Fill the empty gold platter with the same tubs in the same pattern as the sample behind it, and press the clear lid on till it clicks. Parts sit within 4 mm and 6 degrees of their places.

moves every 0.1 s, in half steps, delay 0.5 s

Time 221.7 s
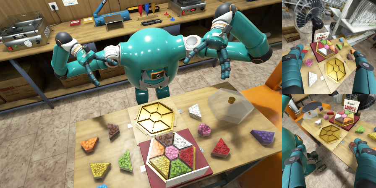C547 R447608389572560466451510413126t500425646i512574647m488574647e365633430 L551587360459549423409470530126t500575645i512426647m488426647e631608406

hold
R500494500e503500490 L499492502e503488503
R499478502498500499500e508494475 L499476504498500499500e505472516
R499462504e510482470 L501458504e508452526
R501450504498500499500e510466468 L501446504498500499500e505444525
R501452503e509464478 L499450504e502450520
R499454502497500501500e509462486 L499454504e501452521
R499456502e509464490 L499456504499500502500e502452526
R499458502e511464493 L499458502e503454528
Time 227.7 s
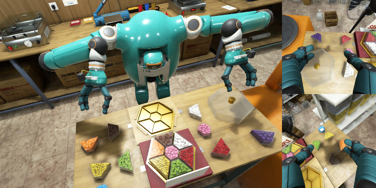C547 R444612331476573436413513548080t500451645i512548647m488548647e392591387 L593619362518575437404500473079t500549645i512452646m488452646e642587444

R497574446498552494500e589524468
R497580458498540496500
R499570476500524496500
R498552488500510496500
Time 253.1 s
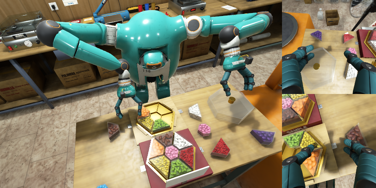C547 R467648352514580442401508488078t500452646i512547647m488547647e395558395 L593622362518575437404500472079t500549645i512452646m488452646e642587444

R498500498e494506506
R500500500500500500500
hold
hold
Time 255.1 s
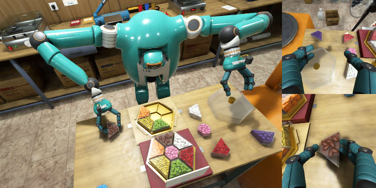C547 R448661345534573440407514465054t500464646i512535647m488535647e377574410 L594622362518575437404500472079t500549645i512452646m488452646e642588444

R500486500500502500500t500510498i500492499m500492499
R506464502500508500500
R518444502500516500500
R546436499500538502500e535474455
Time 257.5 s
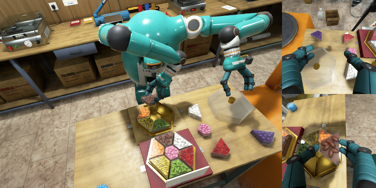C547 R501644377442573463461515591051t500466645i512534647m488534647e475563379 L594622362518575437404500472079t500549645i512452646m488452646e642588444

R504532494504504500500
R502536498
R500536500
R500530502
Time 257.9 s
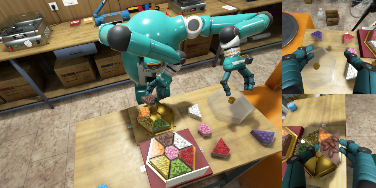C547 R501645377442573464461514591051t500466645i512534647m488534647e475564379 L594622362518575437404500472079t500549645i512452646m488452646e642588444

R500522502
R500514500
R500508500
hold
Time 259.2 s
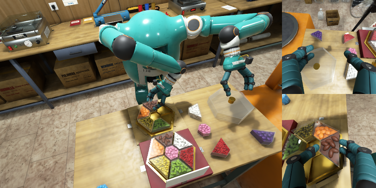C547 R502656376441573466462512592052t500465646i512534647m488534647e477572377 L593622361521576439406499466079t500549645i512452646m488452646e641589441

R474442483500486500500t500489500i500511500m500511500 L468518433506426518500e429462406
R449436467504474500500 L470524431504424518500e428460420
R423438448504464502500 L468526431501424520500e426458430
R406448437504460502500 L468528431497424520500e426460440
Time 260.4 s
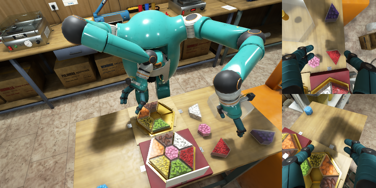C547 R470633354460575446425507566080t500451646i512548647m488548647e429551380 L577637325535594497528486405079t500549645i512452646m488452646e599585389

R408480437500462504500 L498522494496488502500
R421482446500464504500 L500508498
R439486458500470502500
R459492471500478502500e475510533
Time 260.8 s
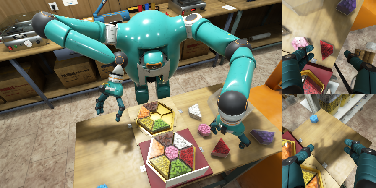C547 R447626338475575439409504542080t500451646i512548647m488548647e398552396 L573645317529596502565482426079t500549645i512452646m488452646e589591384

R478496485500488502500e490500518 L502502498
hold
R500498498
hold
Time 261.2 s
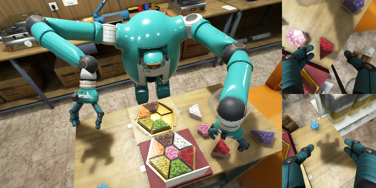C547 R430623326489575435402501518080t500451646i512548647m488548647e382559411 L573648317528596502569481430079t500549645i512452646m488452646e588593384

hold
hold
L498516500500502500500t500494500i500505500m500505500
L496532498
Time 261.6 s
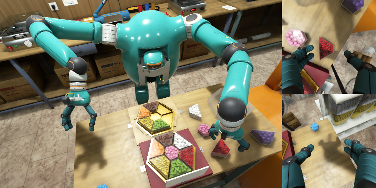C547 R427622324492575435401500512080t500451646i512548647m488548647e381559413 L573648316528596502569481430079t500549645i512452646m488452646e588593384

L498544498502502500500i500505500m500505500
L500544498t500496500i500505500m500505500
L500542500t500496500i500505500m500505500
L498536500t500496500i500505500m500505500
L500526500t500495500i500505500m500505500
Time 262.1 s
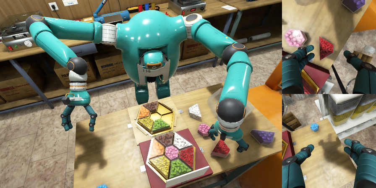C547 R427622324492575435401500513080t500451646i512548647m488548647e381559413 L573653316528596502568482429071t500544645i512456646m488456646e587594383

L500516500t500495500i500505500m500505500
Lt500495500i500505500m500505500
Lt500495500i500505500m500505500
L500500500t500500501i500505500m500505500
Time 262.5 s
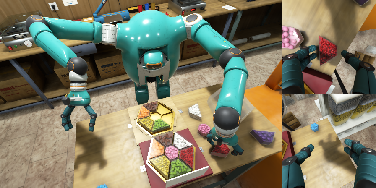C547 R427622324492575435401500513080t500451646i512548647m488548647e381559413 L572661316528596502568482429061t500540645i512461646m488461646e586599383

Lt500498500i500501500m500501500
Lt500494499i500503500m500503500
Lt500489497i500505499m500504499
L500496500t500490498m500505499
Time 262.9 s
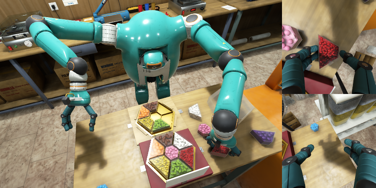C547 R427622324492575435401500513080t500451646i512548647m488548647e381559413 L573663316528596502568482429053t500536646i512466646m488466646e586600383

L500488502500502500500t500490498i500507499m500507499
L496466504500508500500i500508499m500508499
L490446510500520500500
L477440519500540500500
L467444531500558500500
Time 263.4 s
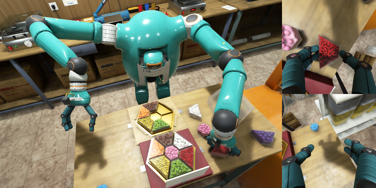C547 R427622324492575435401500513080t500451646i512548647m488548647e381559413 L573662316528596502568482429051t500534645i512466647m488466647e586600383

L459456539500570500500
L453462543500574502500
L447470549500574502500
L443474552500574502500
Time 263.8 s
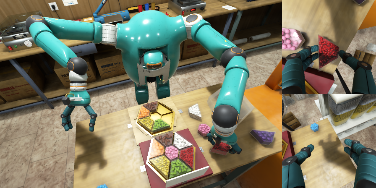C547 R427622324492575435401500513080t500451646i512548647m488548647e381559413 L571654317528596499560482422050t500534645i512466647m488466647e591595385

L440480554500576500500
L441486552502576500500
L443492552502574502500
L443498552502574502500
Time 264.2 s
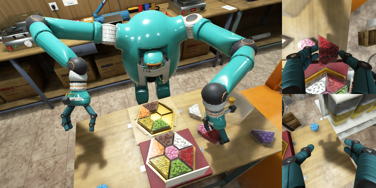C547 R427622324492575435401500512080t500451646i512548647m488548647e381559413 L561645325523596485513481403050t500534645i512466647m488466647e601590389

L441500552500576502500
L441500552500576502500
L443500552500574502500
L443498550500576500500
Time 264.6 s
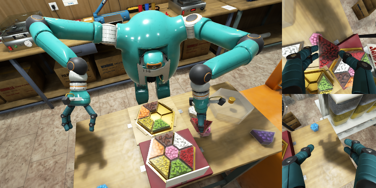C547 R427622324492575435401500513080t500451646i512548647m488548647e381559413 L546641338510596474452481414050t500534645i512466647m488466647e605588392

L447498547502574500500e494498498
L453500541502572502500e494500498
L461502533500566502500
L469506525500556502500
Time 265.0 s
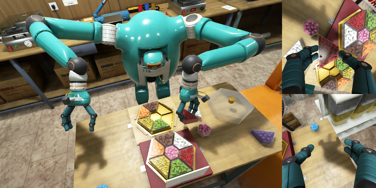C547 R427622324492575435401500513080t500451646i512548647m488548647e381559413 L533641350494596472413481454050t500534645i512466647m488466647e607589393

L480508515500542502500
L488516512502528500500
L494514506500514500500
L496506502
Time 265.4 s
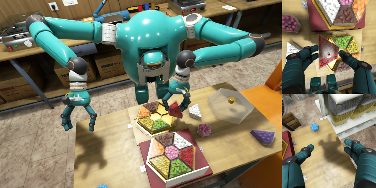C547 R427622324492575435401500513080t500451646i512548647m488548647e381558413 L523641359481596480402481505050t500534645i512466647m488466647e606590392

hold
hold
hold
L498512490500500498500
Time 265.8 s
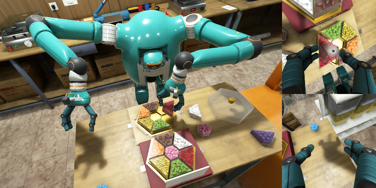C547 R427622324492575435401500513080t500451646i512548647m488548647e381558413 L519644361477596485405481526050t500534645i512466647m488466647e605592392

L497526480498502496500
L498536484
L500538494
L500538500
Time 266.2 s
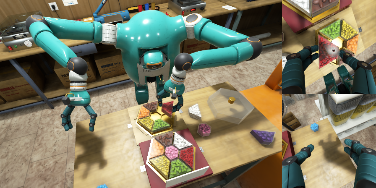C547 R427622324492575435401500513080t500451646i512548647m488548647e381558413 L519644362476596484406481527050t500534645i512466647m488466647e605592392

L500534502
L500530500
L500526500
L500518500
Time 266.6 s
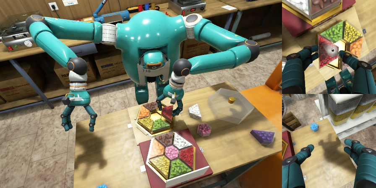C547 R427622324492575435401500513080t500451646i512548647m488548647e381558413 L519652359478596484405483528050t500534645i512466647m488466647e603596391

L500512500
L500508500
hold
hold
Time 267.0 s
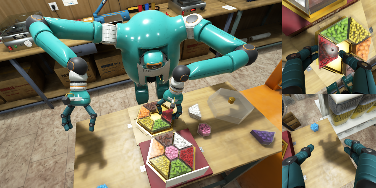C547 R427622324492575435401500513080t500451646i512548647m488548647e381558413 L519658359478596484405483528050t500534645i512466647m488466647e603600391

hold
L500500500t500496499i500504499m500504499
Lt500501500i500501500m500501500
Lt500501500i500498500m500498500
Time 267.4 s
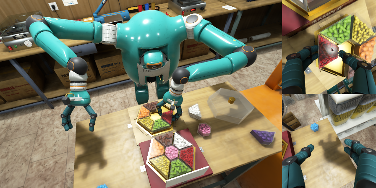C547 R427622324492575435401500513080t500451646i512548647m488548647e381558413 L519660359478596484405483528050t500534645i512466647m488466647e603601391

L500498500t500502500i500497500m500497500
L500478500t500503500i500496500m500496500
L506456502498498498500t500508500i500492500m500492500
L536444513490490496500t500512500i500488500m500488500
L571446526484482494500
L605462537478476491500e582456560
L621486543476476489500i500498500
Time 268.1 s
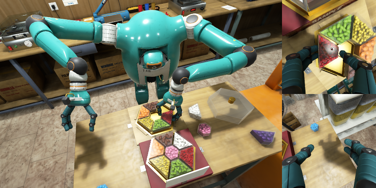C547 R427622324492575435401500513080t500451646i512548647m488548647e381558413 L519658359478596484405483528056t500537645i512464647m488464647e603600391

L615498541478476489500
L597506535482478490500
L565518524488484490500
L538526513492490494500
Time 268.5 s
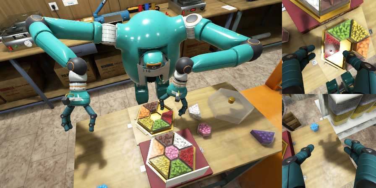C547 R427622324492575435401500512080t500451646i512548647m488548647e381558413 L533647363485594471402490518078t500548645i512453647m488453647e614592399

L516520504496496496500
R500500500 L506510502
hold
hold
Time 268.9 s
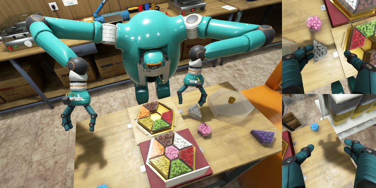C547 R427622324492575435401500512080t500451646i512548647m488548647e381558413 L552648370496590457400497504079t500549645i512452647m488452647e628589413

hold
L498508494t500494500i500505500m500505500
L498516490500502500500
L500526492i500505500m500505500
